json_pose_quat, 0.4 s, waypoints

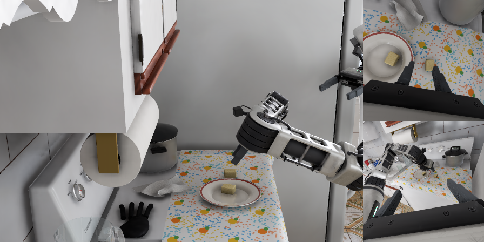R 314 -62 245, 19 94 -28, 98 -20 -1, 110. L 430 277 80, 42 34 -84, 64 -77 1, 44. Camera -555 1325 694, 72 -61 -33, -65 -76 -2
{"right": {"position": [0.314, -0.062, 0.245], "rotation": [0.379, -0.623, -0.504, -0.463], "gripper": 0.110}, "left": {"position": [0.430, 0.277, 0.080], "rotation": [0.093, -0.901, -0.328, -0.268], "gripper": 0.044}}

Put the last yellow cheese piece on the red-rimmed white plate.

{"right": {"position": [0.314, -0.063, 0.245]}, "left": {"position": [0.452, 0.256, 0.047], "rotation": [0.118, -0.871, -0.403, -0.254]}}
